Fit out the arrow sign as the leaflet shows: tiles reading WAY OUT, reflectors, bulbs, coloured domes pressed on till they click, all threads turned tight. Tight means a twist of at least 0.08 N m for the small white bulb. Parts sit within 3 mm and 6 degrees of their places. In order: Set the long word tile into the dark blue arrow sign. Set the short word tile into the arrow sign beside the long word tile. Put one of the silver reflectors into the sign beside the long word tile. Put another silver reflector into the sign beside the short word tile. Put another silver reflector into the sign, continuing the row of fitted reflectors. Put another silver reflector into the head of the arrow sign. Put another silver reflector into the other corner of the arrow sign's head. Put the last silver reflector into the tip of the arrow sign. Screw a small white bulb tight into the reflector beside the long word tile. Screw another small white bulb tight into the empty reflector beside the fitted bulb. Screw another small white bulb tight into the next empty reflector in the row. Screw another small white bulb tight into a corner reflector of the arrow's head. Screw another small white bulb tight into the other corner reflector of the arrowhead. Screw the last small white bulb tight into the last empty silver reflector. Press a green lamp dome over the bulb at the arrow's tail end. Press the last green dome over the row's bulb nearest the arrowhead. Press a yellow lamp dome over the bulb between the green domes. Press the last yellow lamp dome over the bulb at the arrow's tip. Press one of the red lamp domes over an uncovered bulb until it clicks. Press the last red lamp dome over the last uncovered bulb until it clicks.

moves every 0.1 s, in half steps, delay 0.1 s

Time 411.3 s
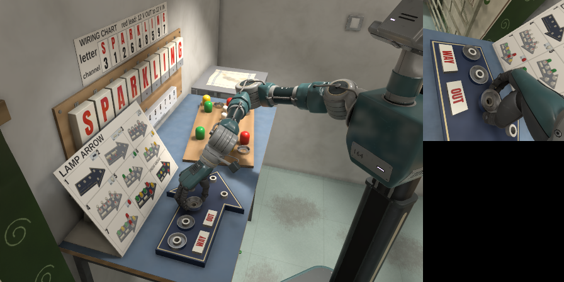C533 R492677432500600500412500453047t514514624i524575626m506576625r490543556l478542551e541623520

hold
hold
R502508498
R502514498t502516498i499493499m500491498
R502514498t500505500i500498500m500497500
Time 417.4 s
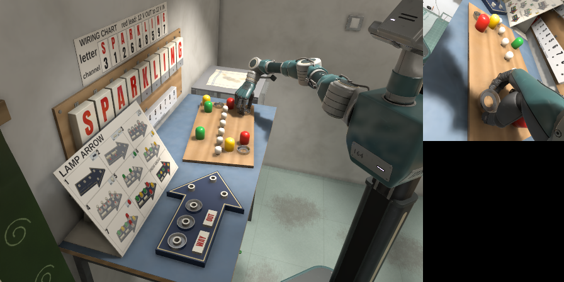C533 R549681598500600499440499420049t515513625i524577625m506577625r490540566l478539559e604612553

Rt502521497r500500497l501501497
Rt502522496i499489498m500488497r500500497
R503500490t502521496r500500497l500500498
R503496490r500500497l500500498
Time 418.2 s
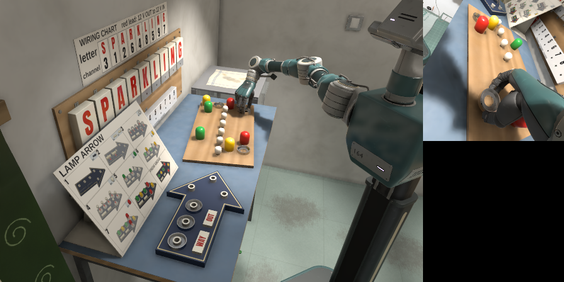C533 R549678598500600499440499420047t515515624i524577625m506576625r490540559l479540554e605610554

R480430443500500500500
R470450416500498500500i498490499r500501499l500501498
R461476397
R455492389
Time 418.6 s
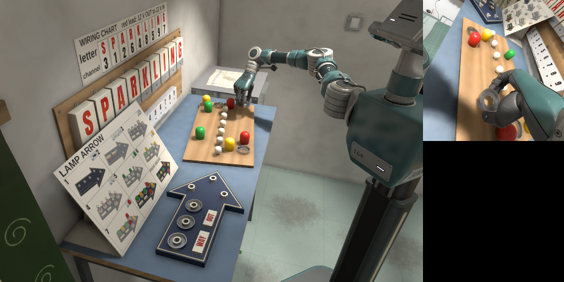C533 R545665588500600500441500420047t515515624i524577625m506576625r490541557l478542552e614601553

R455498389r499501499e500486500
R455500389500498500500e490488501
R455500387
R455500387
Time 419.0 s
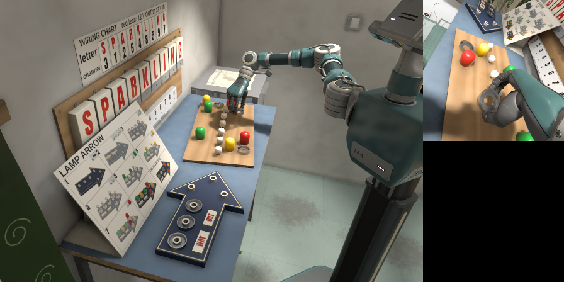C533 R536664565500600501441501419047t515515624i524577626m506576625r490542556l478542551e618597553

R455500389498498502500
R455500389
R455500389
R455500387
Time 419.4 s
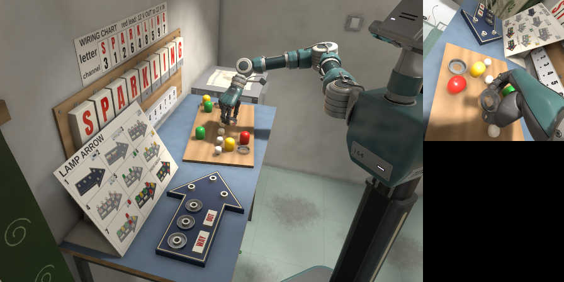C533 R526664542500600500442500418047t515515624i524577626m506576625r490542556l478542551e615596553

R455498387500498500500
R455498389
R455500389
R457500389498498500500
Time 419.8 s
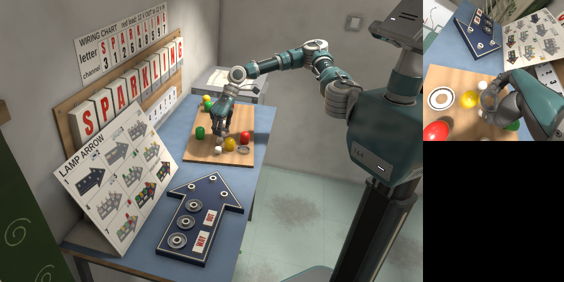C533 R516664520500600500443500418047t515515624i524577626m506576625r490542556l478542551e604594553

R457500387
R455500387
R455500387
R457500387500498500500
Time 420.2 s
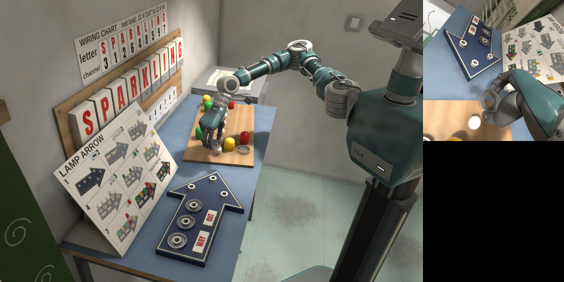C533 R507664497500600500444500417047t515515624i524577626m506576625r490542556l478542551e588595552

R457500387
R457500387
R457502389500498500500
R461516395
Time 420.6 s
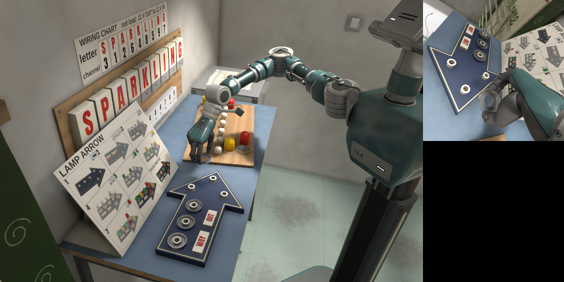C533 R498664474500600500445500417047t515515624i524577626m506576625r490542556l478542551e569601546

R464534405
R476548434500498502500
R490552465
R499536490
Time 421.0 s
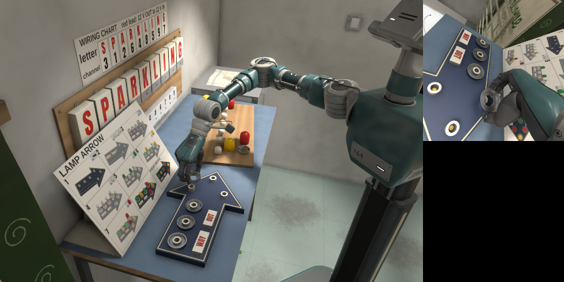C533 R490670455501600500446500416047t515515624i524577626m506576625r490542556l478542551e553608536

hold
hold
hold
R502500496t500521496r500501500
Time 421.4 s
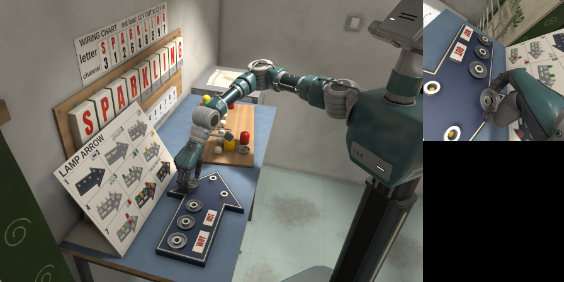C533 R489675455500600500446500416047t515515624i524577626m506576625r490542556l478542551e552609535

hold
R502500494
hold
hold
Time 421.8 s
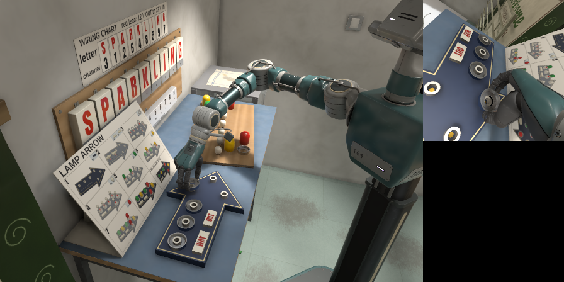C533 R489674454500600500446500416047t515515624i524577626m506576625r490543556l478542551e552609535

hold
R500506496
R500510496
R502512496
R502512498
